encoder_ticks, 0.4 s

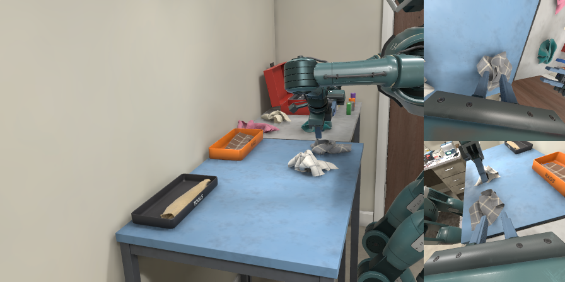R joints 60 86 -82 109 -35 56 -93, 364 -264 115, 6 85 -53, 100 -8 -1, 30. L joints 92 24 -108 116 78 -42 95, 359 -64 92, 5 -54 -84, -3 -84 54, 24. Torso joints 372. Base. Camera 125 1398 499, 40 -87 -28, -92 -40 -7
2729,3027,1120,3284,1651,2690,989,30,3094,2317,824,3362,2940,1571,3123,24,372,0,0,2048

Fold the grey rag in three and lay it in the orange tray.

2729,3027,1120,3284,1652,2690,989,30,3067,2335,832,3391,2843,1577,3275,24,372,0,0,2048
